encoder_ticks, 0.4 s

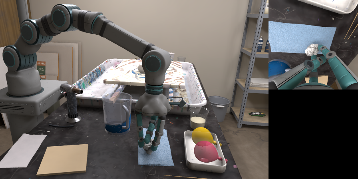R joints 14 47 11 55 -4 67 94, 685 -261 51, -2 -7 -100, -28 -96 7, 43, tips 0 35 158, 21 18 190, -26 18 191. Camera 732 -948 486, -15 93 -33, 99 16 1
2212,2581,2175,2679,1998,2808,3116,43,0,35,158,21,18,190,-26,18,191

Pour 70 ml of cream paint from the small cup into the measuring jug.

2212,2580,2175,2679,1998,2809,3116,41,0,35,159,20,18,190,-24,13,189
